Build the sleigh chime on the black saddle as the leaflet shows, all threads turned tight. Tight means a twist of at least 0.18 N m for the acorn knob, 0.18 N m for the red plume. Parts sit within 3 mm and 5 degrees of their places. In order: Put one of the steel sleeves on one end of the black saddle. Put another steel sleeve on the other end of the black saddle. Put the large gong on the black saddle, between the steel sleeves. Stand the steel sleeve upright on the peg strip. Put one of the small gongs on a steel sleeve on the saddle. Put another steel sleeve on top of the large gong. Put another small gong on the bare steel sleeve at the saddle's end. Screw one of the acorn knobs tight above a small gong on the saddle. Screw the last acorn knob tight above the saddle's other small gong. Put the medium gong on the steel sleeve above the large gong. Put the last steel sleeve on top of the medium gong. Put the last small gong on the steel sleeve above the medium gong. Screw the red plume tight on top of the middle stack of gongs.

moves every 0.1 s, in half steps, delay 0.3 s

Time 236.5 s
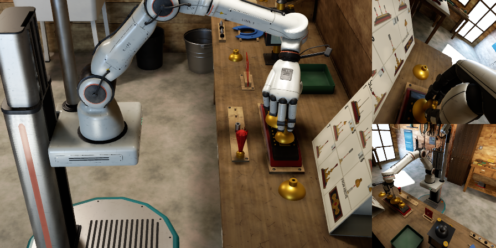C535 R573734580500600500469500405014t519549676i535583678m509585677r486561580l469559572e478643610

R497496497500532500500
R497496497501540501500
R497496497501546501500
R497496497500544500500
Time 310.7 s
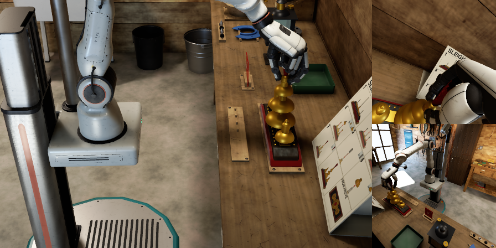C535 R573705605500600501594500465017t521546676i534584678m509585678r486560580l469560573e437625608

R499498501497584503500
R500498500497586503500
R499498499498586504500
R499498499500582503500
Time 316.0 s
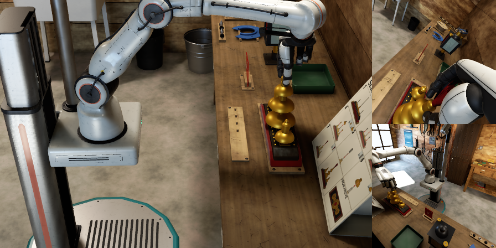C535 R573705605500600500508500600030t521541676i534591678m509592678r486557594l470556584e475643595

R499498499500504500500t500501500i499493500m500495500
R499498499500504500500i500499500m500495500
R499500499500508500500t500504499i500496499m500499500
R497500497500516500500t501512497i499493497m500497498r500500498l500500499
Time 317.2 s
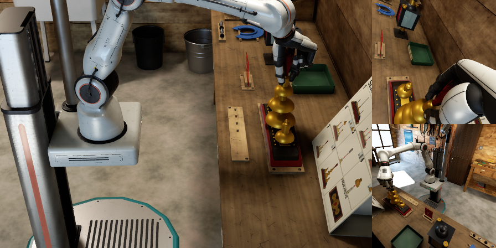C535 R573705605498600501573501569016t521547677i534584679m508584677r486557587l470557578e456631600

R497496500497554497500r499501496l500501497
R497498500499552499500
R497498500499552499500
R499496501497552500500r500502499
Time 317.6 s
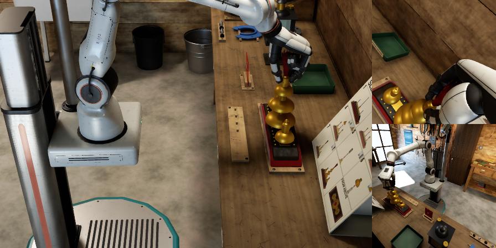C535 R573705605499600501596501529016t521547677i534584679m508584677r486558583l470558575e443627605

R497496503497550500500
R499498501499552499500
R499498501499552499500r499502499
R499498501499554501500
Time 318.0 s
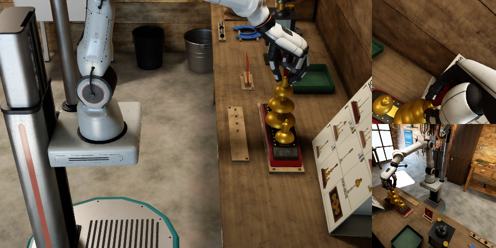C535 R573705605499600501599501490016t521547677i534584679m508584677r486559580l469559573e438625607

R499498501499564501500
R499498501499574501500
R499498501499580501500
R499498501498584504500
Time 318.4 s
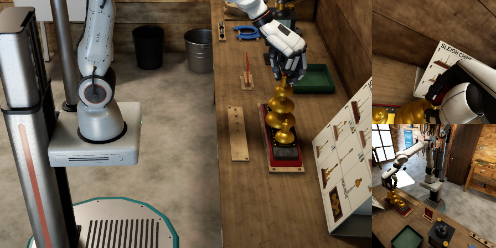C535 R573705605500600501587500451016t521547677i534584679m508584678r485561580l469559573e439626609

R499498501498584504500
R500498500500584503500
R500498500500584503500
R499498499500582503500
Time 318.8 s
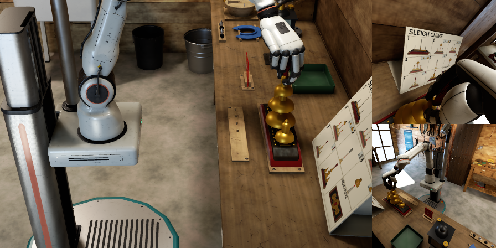C535 R573705605501600501544500410016t521547677i534584679m508584678r485561580l469559573e450629613

R497498500500570503500
R497498500501556504500
R499500501503536503500
hold
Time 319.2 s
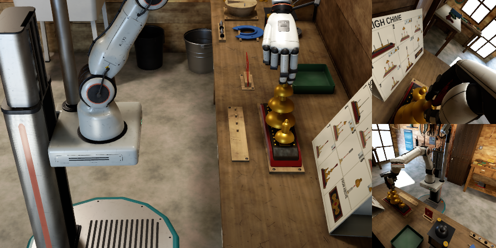C535 R574705605502600500491500400016t521547677i534584679m508584678r485561580l469559573e469638618

hold
R497498500t503518494i498488496m500492497
R497498500501496501500t501508498i499495499m500497499
R497498500501490501500t499500500i499500500m500501500
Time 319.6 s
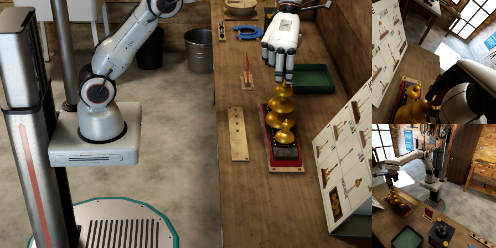C535 R574705605501600500464500407016t521547677i534584679m508584678r485561580l469559573e478645619

R497498500500480500500t500499500i499501500
R497498500500458500500t499498500i500501500m500502500
R497498500500436500500t500498500i500502500m500502500
R497496500501424499500t500496500i500504500m500504500
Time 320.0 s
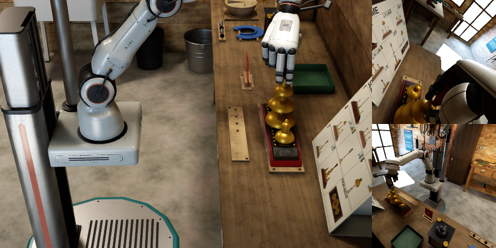C535 R574705605500600500469500405018t521546677i534585679m508585678r485561580l469559573e478644619

R497496500500418497500t500495500i500507499m500507500r501497504l500499502
R497496500500414497500t500497500i500505499r501495506l501497508
R496496501500414497500m500502500r500498509l500498505
R496496498500412497500t501501500r500499505l500499503
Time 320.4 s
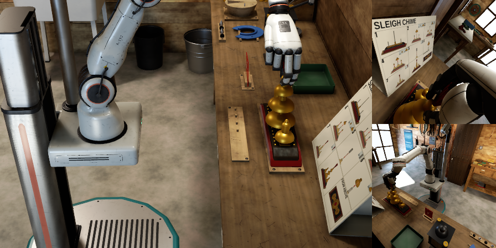C535 R574706605499600500517500401026t521542677i534589679m508589678r485561580l469559573e465635617

R496496498502414496500r500500503l500500502
R496496498502424496500r500500503
R496496498503434497500i500499500r500500503l501500502
R497496497503442497500m501500500r500500503l501500502
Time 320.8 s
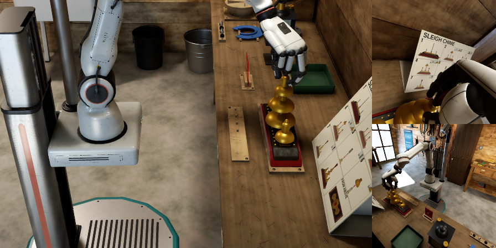C535 R573706605498600499573501432031t521540677i534593678m508593678r486557589l469556579e447627612

R499496496502446496500r500500503l501500502
R497496494500448497500l500500502
R499496496501450499500l500500502
R497496497501450499500l500499502
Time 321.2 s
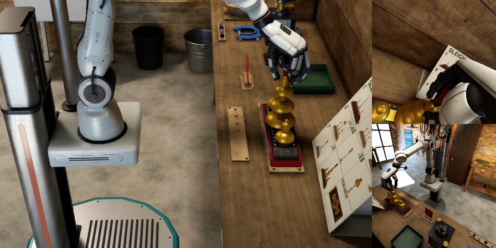C535 R573706605499600500597501475030t521541677i534592678m509592678r486557592l470556582e438625609

R499498499501448499500l501499501
R499498499503448500500
R500500497503448500500
R500498497503442500500
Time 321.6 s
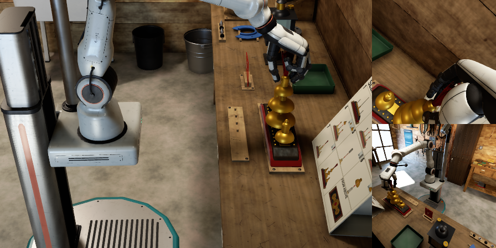C535 R573705605500600499599501513030t521541677i534592678m509592678r486557594l469556584e439626607

R499498499503436500500
R499498499503430500500
R499500499501424501500
R499500499501420501500
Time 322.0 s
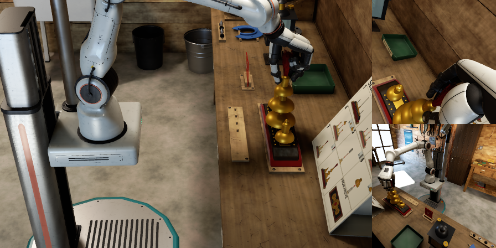C535 R573705605500600499585501552030t521541677i534592678m509592678r486557594l470555584e446627604

R499500499501416501500
R499500499503420503500
R499500499501434504500
R499500501501454504500
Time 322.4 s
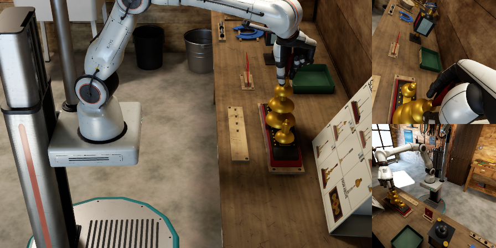C535 R573705605501600499543500590030t521541677i534592678m509592678r486557594l470555584e460633599

R499498501501478504500
hold
hold
hold
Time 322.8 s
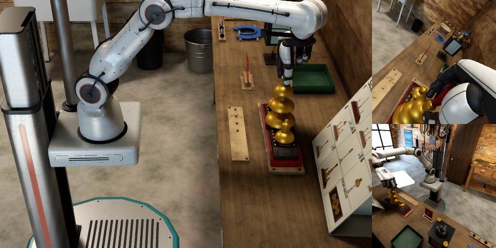C535 R573705605501600500502500600030t521541677i534592678m509592678r486557594l470555584e476643595

R497498500500502500500t500506500i500495500m500496500
R497498500500504500500m500495500
R497498500500504500500t500506500i500494500m500495500
Rt500501500i500494500m500495500
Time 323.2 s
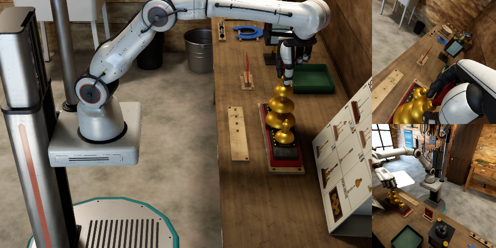C535 R573705605500600500501500600030t521541677i534591678m509592678r486557594l470555584e478645595

R497498500500504500500t500500499i500494500m500499500
Rt500507498i499497499m499498499
R497500500500508500500t502520494i498494497m499493496r500501497l500501497
R499498499499516499500t503529491i497489496m499488495r500500496l501500496
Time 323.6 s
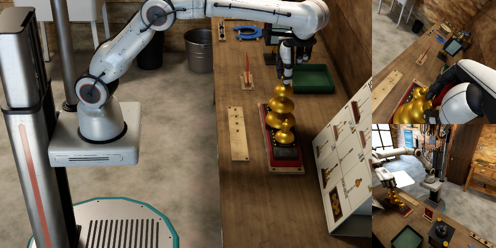C535 R573705605500600500504500600020t521545677i534584679m509587678r486557594l470555584e477644595

R497496500500540497500t503523493i498491496m500491496r500500496l501501496
R499496501501566499500t503522493i498489496m500491496r500500496l501501496
R499496501501580499500t503524492i498488496m500490496r500500496
R499496501500582497500t503527491i497487496m499489496r500500496l500501497
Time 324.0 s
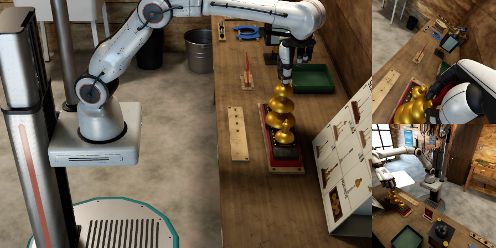C535 R573705604499600500514500599015t521548676i534584678m509585677r486557591l470556581e475642595

R497496503499578496500t504529489i497486495m499488495r499501496l500501497
R499496501499576496500r499501496l500501497
R499496501499568496500r500501496l500501497
R499496501497562497500r500501497l500501497
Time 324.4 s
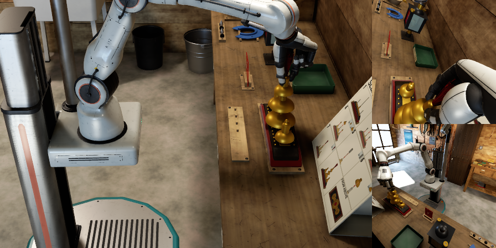C535 R573706605498600501566501575015t521548676i534584678m508585677r486557586l470557577e458632599

R499496501497558497500
R499496501499554499500r499502498l500501499
R500496500499552499500
R500496500497550500500
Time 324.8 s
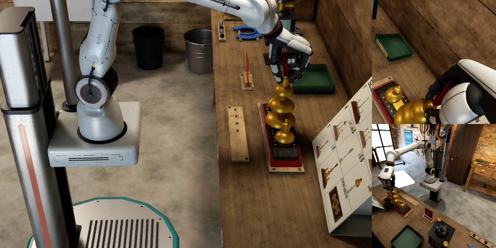C535 R573706605499600501594501534014t521549676i534583678m508585677r486558581l469559573e444627604

R499496501497550500500i497486495r500502499
R500496500497550500500
R500496500497550500500
R500496500497550500500
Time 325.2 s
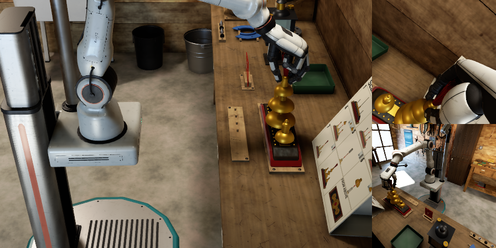C535 R573706605499600501600501495014t520549676i534584678m508585677r486560580l469560572e438625607

R500496500497548500500
R500494500497538500500
hold
R500496497499504501500
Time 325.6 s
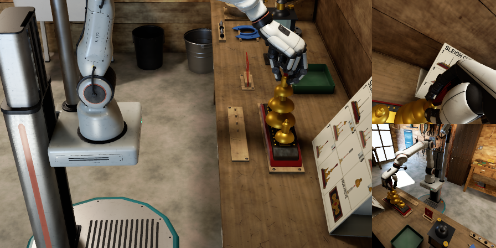C535 R573706605500600501591500459014t519549676i534583678m508585677r486561579l469560572e438625609

hold
Rt508528490i497486495
R499496499500506500500
R499496499500516500500
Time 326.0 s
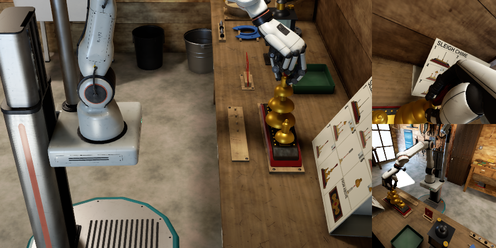C535 R573706605501600500586500448014t519549676i534583678m508586677r486561579l469560572e440626610

R499496499499526501500
R499496499500538503500
R500496497501548501500
R499496499500550500500
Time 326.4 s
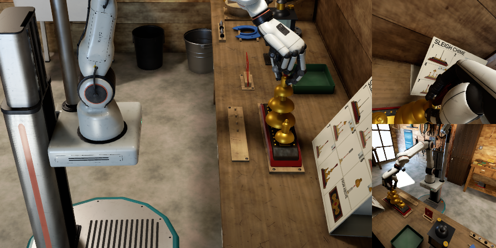C535 R573706605501600500581500442014t519549676i534583678m508586677r486561579l469560572e440626610

R499496499499548501500
R500496497500548503500
R499496499500536503500
R497496497499518501500t510528490
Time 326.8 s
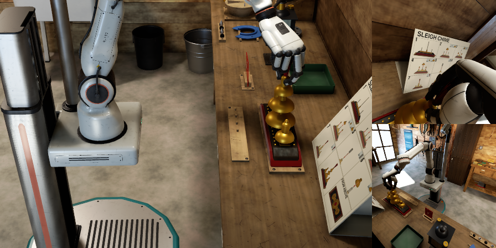C535 R573706605501600500557500418014t519549676i534583678m508586677r486561579l469560572e447628612

R497496497
hold
Rt511528490i496485494m500487494
R497496497501506501500
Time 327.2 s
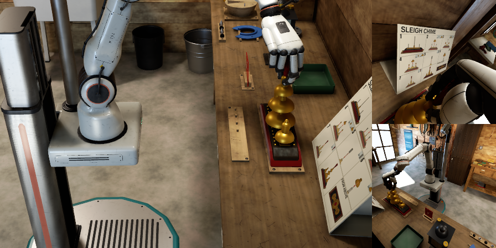C535 R573706605501600500539499408014t517549676i534583678m508586677r486561579l469560572e454630614

R497496497501516501500
R497496497500526500500t512529490
R497496497500536500500
R497496497501544501500
R496496498501546501500
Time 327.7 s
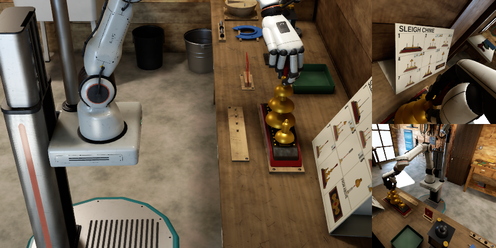C535 R574706605500600500535500406014t518549676i534582678m509586677r486561579l469560572e456631615

R496496498501538501500t514529489
hold
hold
hold
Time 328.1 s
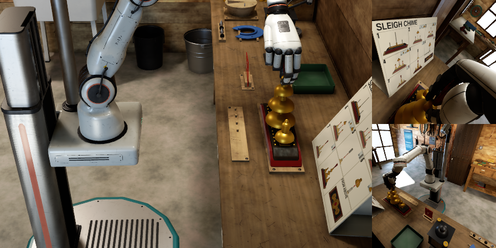C535 R574706605501600500507500400014t517549676i534582678m509586677r486561579l469560572e464635617

R494496497500512500500
R494496497500520500500t516529489m499486494
R494496497501518501500
R494496497501514501500
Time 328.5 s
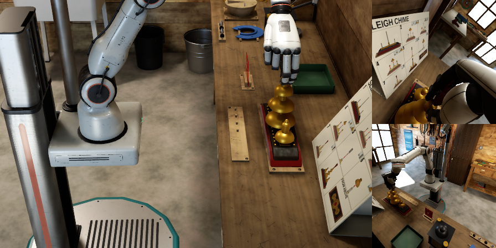C535 R574706605500600500498500400014t517549676i534582678m509586677r486561579l469560572e467637617

R494496497501526501500
R494496497501538501500t517529489
R493496498501528501500
hold
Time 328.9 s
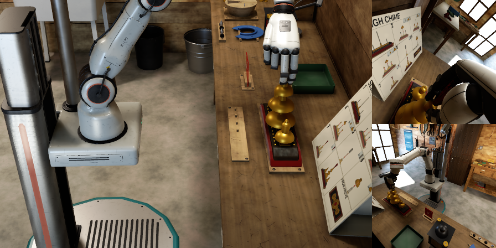C535 R574706605501600500486500401014t517549676i534582678m509586677r486561579l469560572e471639618

hold
R493496498500492500500t514522493i497489496m499488496
R493494498500482500500t505508499i499496499m500496499
R493494498500476500500t500499500i500501500m500501500
